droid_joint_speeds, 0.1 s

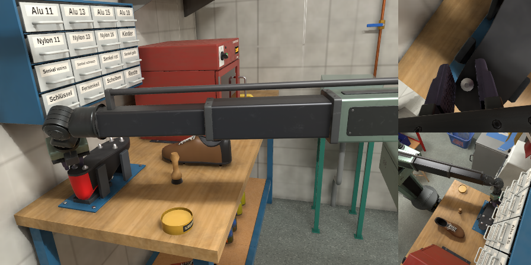R joints -13 232 226 -35 -73 61, 962 106 131, 41 -46 -79, -69 -72 6, 28. Torso joints 705. Base. Camera 339 727 474, 33 -88 -34, -94 -33 -6

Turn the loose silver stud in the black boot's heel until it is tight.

[0.08, -0.049, -0.048, 0.36, 0.63, -1.01, 0.70, -0.005, 0.000, 0.000, 0.00]
